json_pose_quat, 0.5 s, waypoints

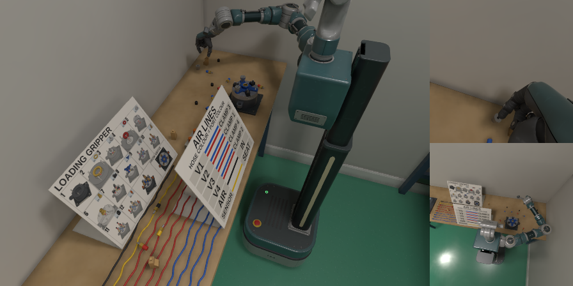R 594 -296 163, 1 0 -100, 96 -29 1, 24, tips 15 20 124, 15 74 125, 6 43 74, -10 40 66, -21 39 60. Base. Camera 75 889 884, 25 -63 -73, -93 -36 0
{"arm": {"position": [0.594, -0.296, 0.163], "rotation": [0.004, 0.802, 0.597, 0.002], "gripper": 0.024, "thumb": [0.015, 0.020, 0.124], "index": [0.015, 0.074, 0.125], "middle": [0.006, 0.043, 0.074], "ring": [-0.010, 0.040, 0.066], "little": [-0.021, 0.039, 0.060]}, "base": [0.000, 0.000, 0.000]}

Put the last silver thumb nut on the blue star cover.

{"arm": {"position": [0.593, -0.295, 0.164], "middle": [0.006, 0.043, 0.075], "little": [-0.021, 0.040, 0.060]}, "base": [0.003, -0.014, 0.024]}
